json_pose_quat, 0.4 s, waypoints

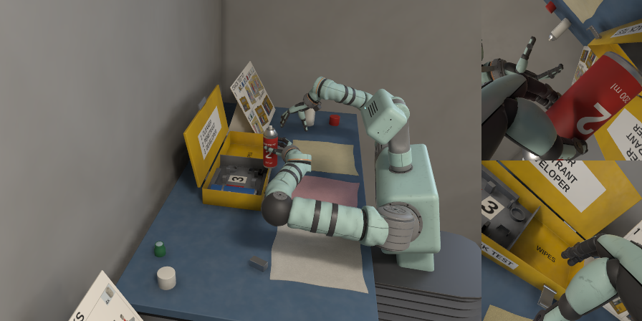R 459 -399 190, 0 0 -100, 99 -13 0, 81, tips 13 -10 103, 18 89 104, 3 89 105. L 515 -180 209, 92 -38 -9, 39 92 0, 45, tips 13 -13 104, 18 -70 107, 3 -70 106. Base. Camera 280 1237 946, 21 -85 -49, -97 -25 2
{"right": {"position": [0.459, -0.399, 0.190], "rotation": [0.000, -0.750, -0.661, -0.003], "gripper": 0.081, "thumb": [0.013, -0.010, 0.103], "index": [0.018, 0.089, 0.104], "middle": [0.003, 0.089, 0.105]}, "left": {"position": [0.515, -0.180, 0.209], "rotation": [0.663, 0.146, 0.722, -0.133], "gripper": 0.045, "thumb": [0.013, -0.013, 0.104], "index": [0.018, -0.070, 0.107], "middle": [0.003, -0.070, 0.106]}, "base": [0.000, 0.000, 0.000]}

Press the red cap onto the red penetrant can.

{"right": {"position": [0.458, -0.400, 0.190], "thumb": [0.013, -0.010, 0.104], "index": [0.018, 0.088, 0.104], "middle": [0.003, 0.090, 0.105]}, "left": {"position": [0.513, -0.181, 0.210], "rotation": [0.664, 0.146, 0.722, -0.132], "gripper": 0.030, "thumb": [0.012, -0.042, 0.096], "index": [0.017, -0.060, 0.107], "middle": [0.003, -0.050, 0.101]}, "base": [0.014, -0.108, -0.096]}
